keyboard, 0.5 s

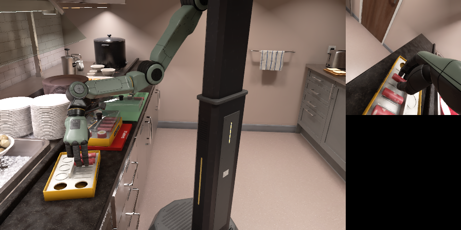R -324 545 887, 0 100 0, 16 0 -99, 16, tips 20 38 149, 31 74 150, 8 73 150, -13 50 73. Base. Camera 1510, 1 37 93, 100 -2 0

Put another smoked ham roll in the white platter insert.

> f10 q1 x15
